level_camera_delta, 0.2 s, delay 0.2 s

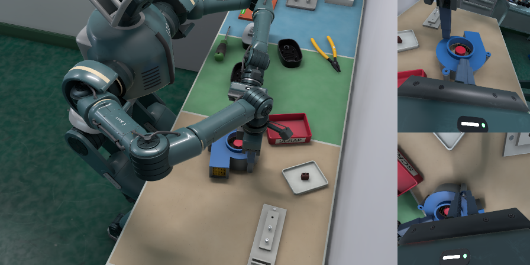R 127 992 771, 0 100 0, -20 0 -98, 14. L 102 992 888, -28 45 -85, -95 1 32, 0. Base. Camera 1062, -2 76 65, 100 2 0

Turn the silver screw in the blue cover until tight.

R501501500500436500495 L500505500501500500500 B500500500
